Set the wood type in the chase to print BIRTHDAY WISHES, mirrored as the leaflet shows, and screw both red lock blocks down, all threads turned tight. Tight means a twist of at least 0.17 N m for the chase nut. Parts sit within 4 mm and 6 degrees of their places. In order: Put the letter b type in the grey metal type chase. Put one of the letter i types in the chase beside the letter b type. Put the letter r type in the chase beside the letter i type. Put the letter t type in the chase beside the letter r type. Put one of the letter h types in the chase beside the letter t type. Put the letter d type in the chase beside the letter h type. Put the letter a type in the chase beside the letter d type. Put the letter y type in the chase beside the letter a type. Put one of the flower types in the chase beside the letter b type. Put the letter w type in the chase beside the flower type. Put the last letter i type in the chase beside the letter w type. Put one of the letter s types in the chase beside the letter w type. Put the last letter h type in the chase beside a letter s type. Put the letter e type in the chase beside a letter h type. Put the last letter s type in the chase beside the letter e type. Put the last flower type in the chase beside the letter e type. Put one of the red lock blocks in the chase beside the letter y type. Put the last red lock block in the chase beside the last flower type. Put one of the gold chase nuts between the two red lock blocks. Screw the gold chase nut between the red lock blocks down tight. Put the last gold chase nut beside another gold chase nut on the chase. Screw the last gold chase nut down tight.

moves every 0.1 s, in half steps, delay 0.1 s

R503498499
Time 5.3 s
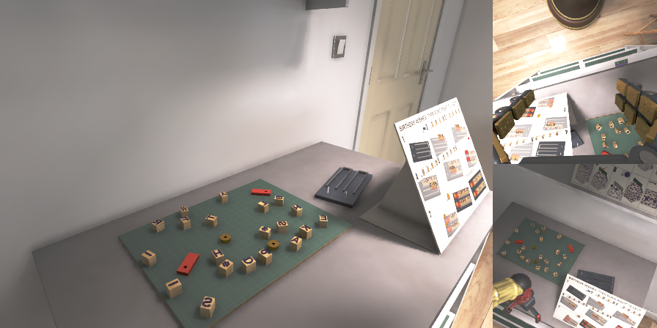C523 R610538338500600499411500454132e647413257

B502500501
B506501505
B512503511
B518504516
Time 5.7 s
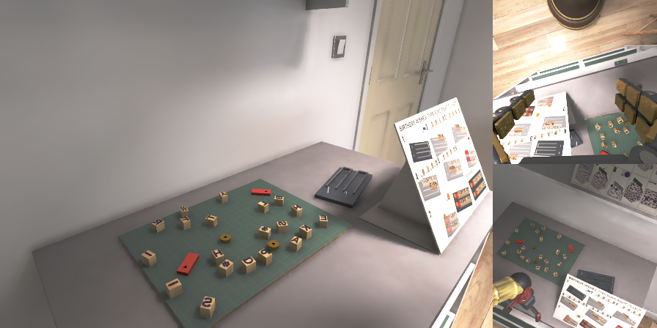C523 R609538338500600499412499453132e646413258

B523505521
B528507526
B533508530
B537508532
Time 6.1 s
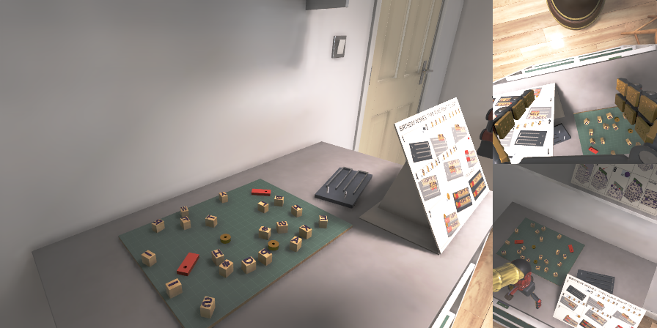C523 R593538343500600499415499447132e637414265

B540509535
B541510537
B542510538
B543510538
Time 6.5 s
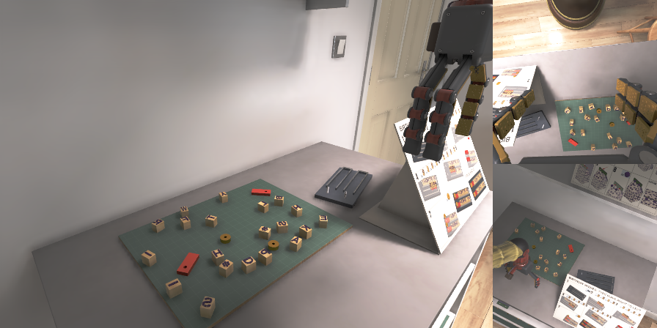C523 R569538348500600499421500439132e622413274

B542510537
B540510535
B537509533
B534508530
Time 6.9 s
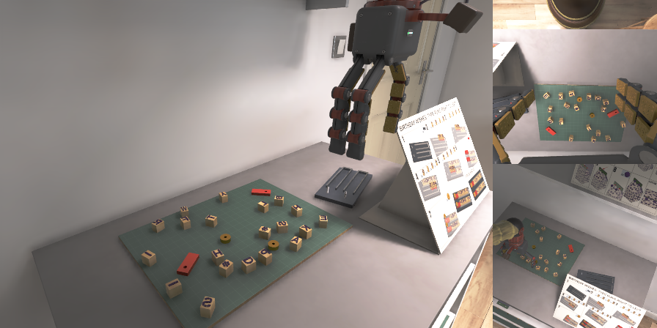C523 R546538351500600499427500431132e604413283

B530507527
B525506522
B520504517
B514503512
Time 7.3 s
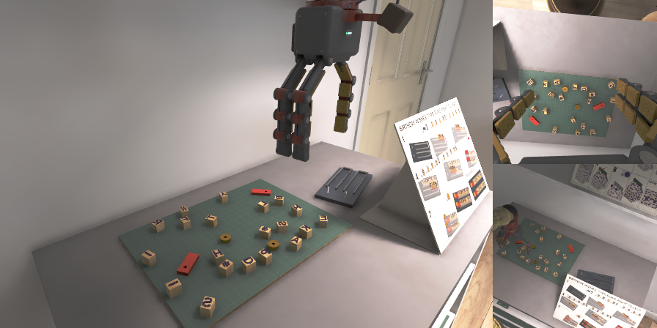C523 R526538350500600499434500425132e591413288

B507502507
hold
hold
hold
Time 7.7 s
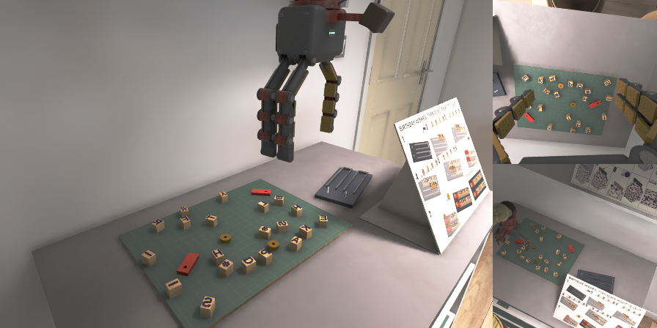C523 R522538350500600499435500424132e587413289

hold
hold
hold
hold
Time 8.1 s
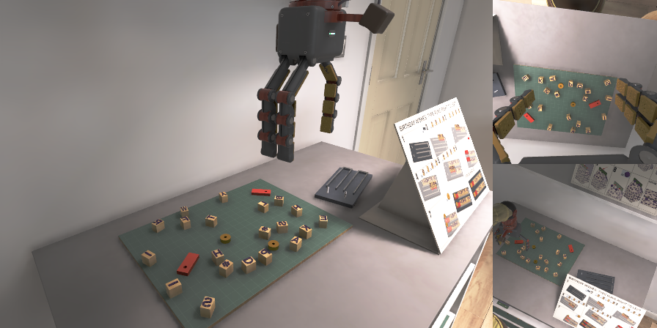C523 R522538350500600499435500424132e586413289

hold
R505504510500504500460
R502516524501510501460
R503530547501520501460
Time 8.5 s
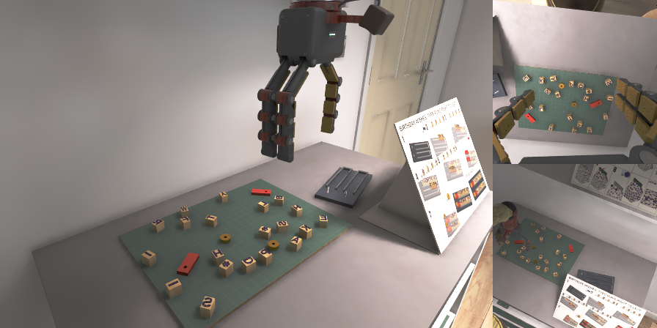C523 R522539352500600499433500425132e586414290

R505542565500528500500
R506554582500536500460
R506564593501540501460
R506572596503542500460
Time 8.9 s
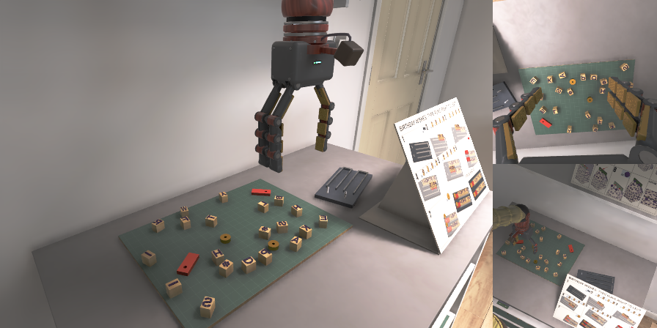C523 R522548364500600499420500439112e579418301

R507576595503542500460
R507580595503542500460
R506582596503542503460
R505582595503544503460
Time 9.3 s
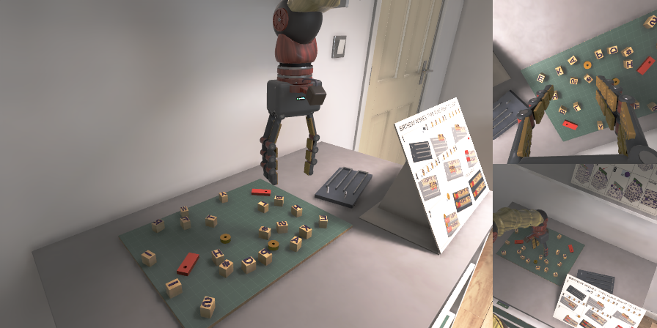C523 R523565385501600499406500467075e571430319

R505580595503544500468
R505574595503542500500
R506568593504542501500
R506556585504538501500
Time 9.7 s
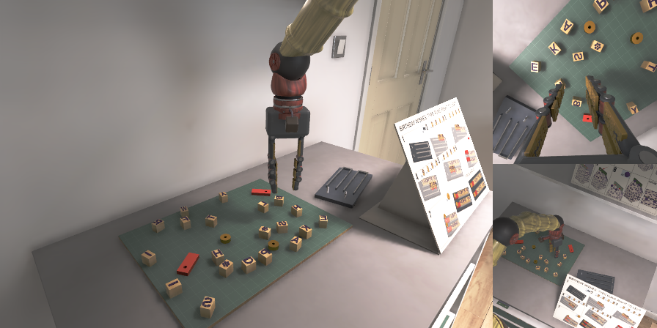C523 R524585408500600498400500503035e566446338

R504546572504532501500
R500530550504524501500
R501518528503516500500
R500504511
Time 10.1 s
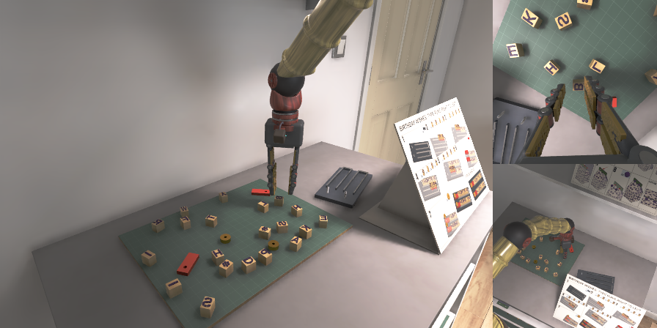C523 R524594422500600499403500523034e564459349

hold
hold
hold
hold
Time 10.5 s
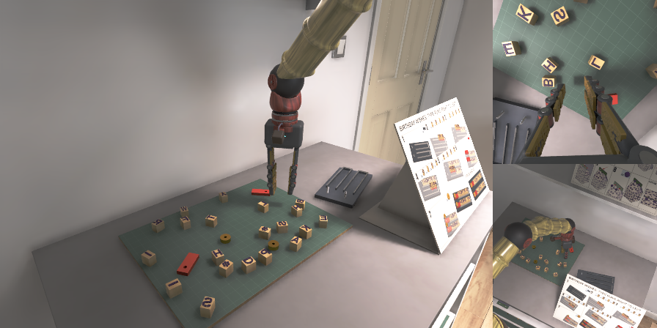C523 R524595423500600500403500526034e564461350

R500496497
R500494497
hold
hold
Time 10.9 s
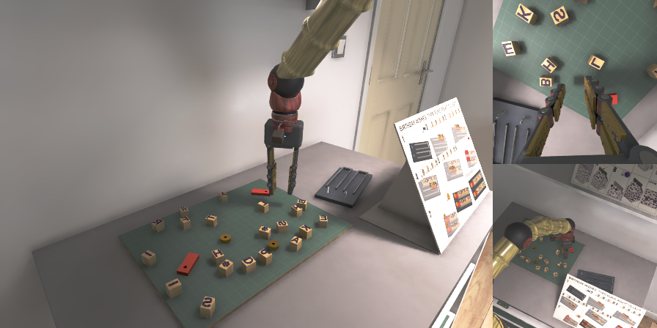C523 R524595423500600500403500526034e564461350

hold
R512494493500504500500
R526494486500506500500
R547492479501512501500
R560492477501516501500
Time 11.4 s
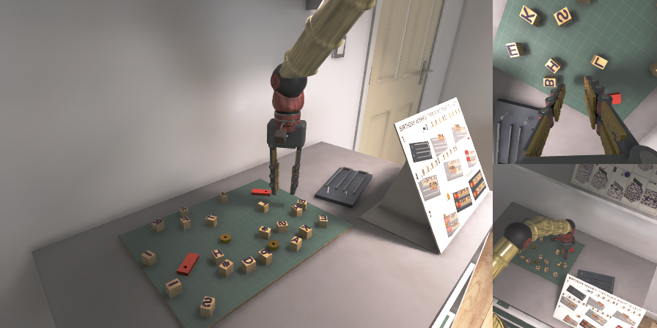C523 R527595422500600500404500528034e565459349

R553494478500514500500
R536496485499508499500
R517498491499504499500
hold
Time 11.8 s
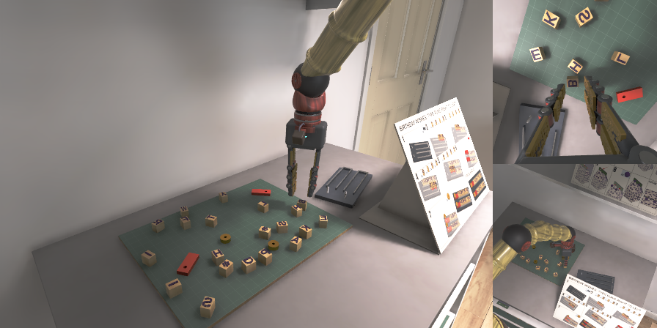C523 R538594418500600500407500537034e571454347

hold
hold
hold
hold
R500506497
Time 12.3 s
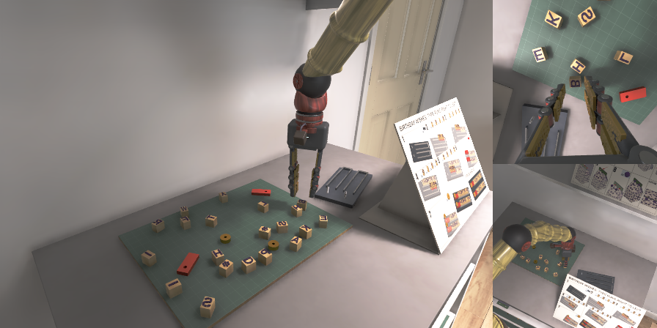C523 R538594418500600500407500538034e571454347

R500516497500498500500
R500526497
R501528499
R500524497
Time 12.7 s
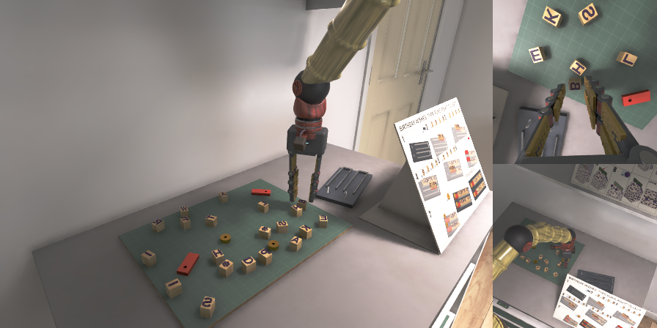C523 R538599418500600500407500537034e571456349

R500512497
R500504497
hold
hold
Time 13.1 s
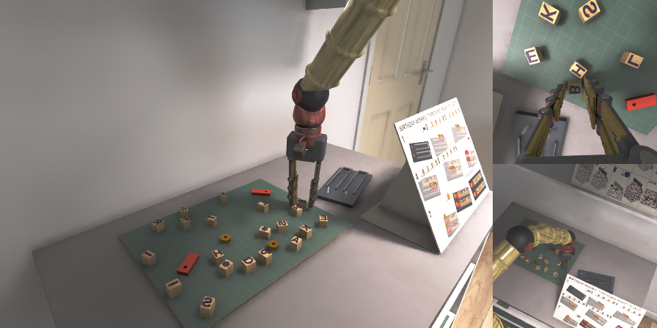C523 R538602418500600500407500537034e570459350

R500496497500500500486
hold
hold
hold
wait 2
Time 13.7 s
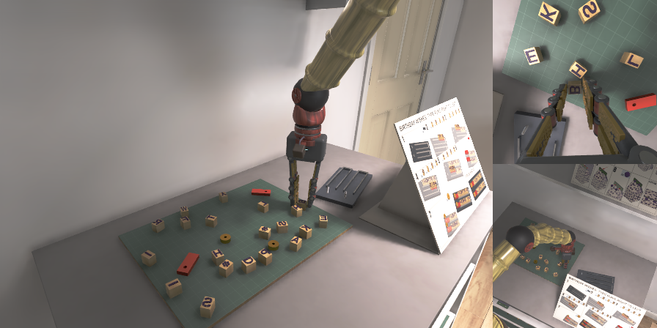C523 R538602418500600500407500537024e570459350

hold
hold
R501486496501500501496
R503474497
R503460500
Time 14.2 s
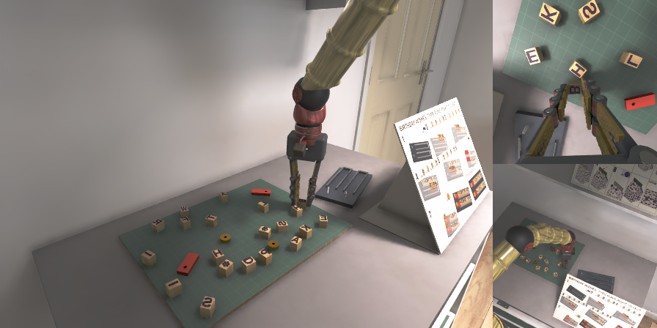C523 R538601418499600500407499537024e570458350

R506452505
R519450521499502499500
R537454537499506499500
R557468559500508500500
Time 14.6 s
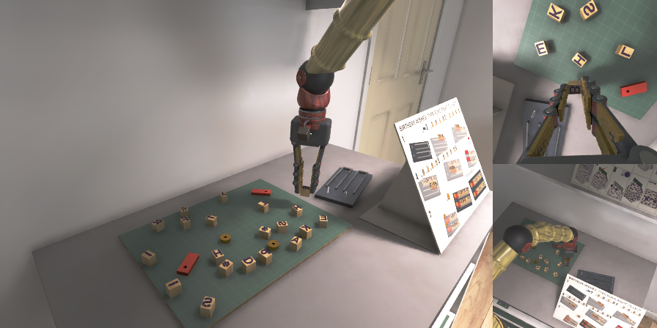C523 R541591422500600500407500538024e573454348

R573482574500510500500
R581492584501510499500
R581494586501510499500
R582496585501512499500
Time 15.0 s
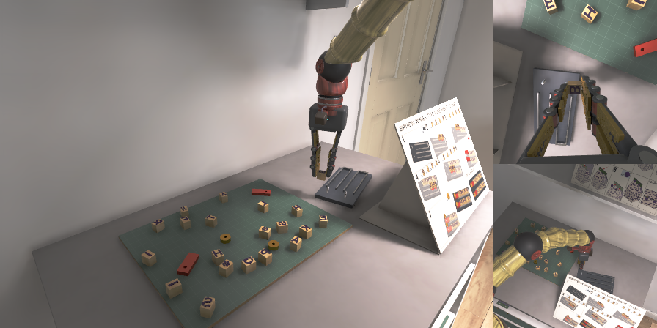C523 R557588439500600499410500544024e581457355

R582496585501512499500
R582496585503510500500
R581498584503510500500
R575504575503510500500
